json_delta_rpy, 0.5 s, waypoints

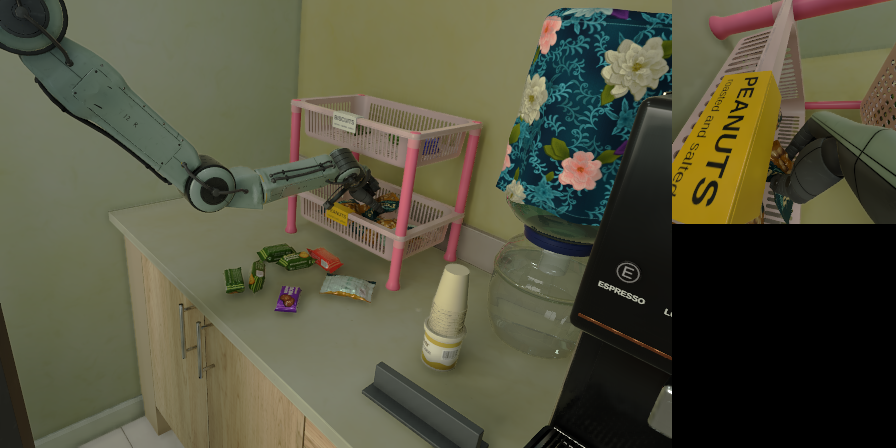R 859 -219 132, 60 -43 -67, 63 77 7, 4, tips 20 37 149, 21 69 151, 8 52 87, -14 49 78. Base. Camera -292 -818 632, 77 49 -40, 56 -82 8

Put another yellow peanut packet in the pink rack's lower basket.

{"arm": {"position": {"x": 0.2, "y": -0.2, "z": -1.3}, "grip": 0.40, "thumb": {"thumb_x": 0.0, "thumb_y": -34.2, "thumb_z": 2.1}, "index": {"index_x": -2.1, "index_y": 39.4, "index_z": 2.2}, "middle": {"middle_x": 0.0, "middle_y": 0.0, "middle_z": 2.2}, "ring": {"ring_x": 0.0, "ring_y": 0.0, "ring_z": 1.0}}, "base": {"forward": 0.0, "left": 0.0, "turn_left": -0.1}}
